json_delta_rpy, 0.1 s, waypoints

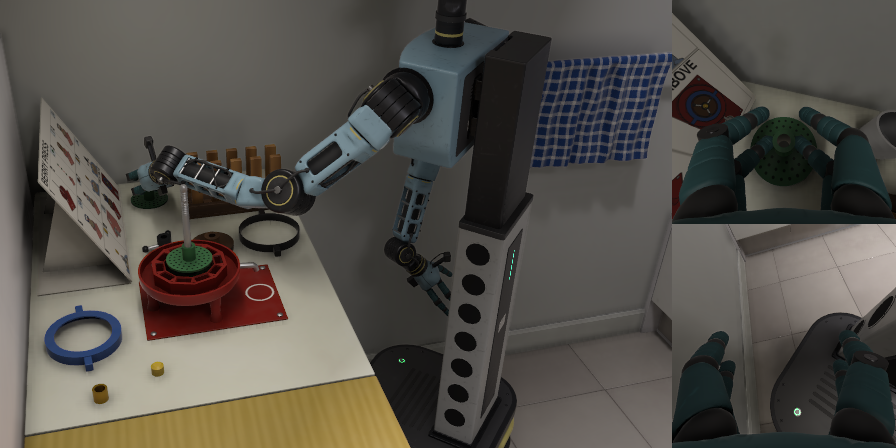R 44 -188 489, -51 -47 -72, -56 82 -13, 112, tips 19 -66 131, 19 66 131, -19 66 131, -19 -66 131. L 698 273 867, 70 -40 -59, -50 -87 0, 30, tips 19 23 131, 19 -23 131, -19 -18 131, -19 18 131. Base. Camera -548 1636 1857, 40 -76 -52, -88 -48 3

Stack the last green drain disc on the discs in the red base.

{"right": {"position": {"x": 0.4, "y": -0.4, "z": 0.4}, "rotation": {"roll": 0.4, "pitch": -0.6, "yaw": -0.3}, "ring": {"ring_x": 0.0, "ring_y": 0.1, "ring_z": 0.0}}, "left": {"position": {"x": -0.5, "y": 0.6, "z": 4.5}, "thumb": {"thumb_x": 0.0, "thumb_y": -0.1, "thumb_z": 0.0}, "index": {"index_x": 0.0, "index_y": 0.2, "index_z": 0.1}, "middle": {"middle_x": 0.0, "middle_y": 17.3, "middle_z": -7.1}, "ring": {"ring_x": 0.0, "ring_y": -17.4, "ring_z": -7.2}}, "base": {"forward": 0.1, "left": 0.0, "turn_left": 0.0}}
